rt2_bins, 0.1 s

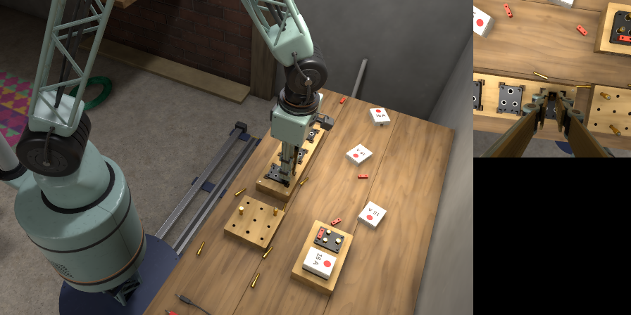R 331 -492 72, 0 0 -100, -100 -2 0, 17. Base. Camera -319 -694 886, 58 32 -75, 49 -87 0

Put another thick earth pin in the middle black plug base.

0 128 128 130 128 128 128 232 128 128 128
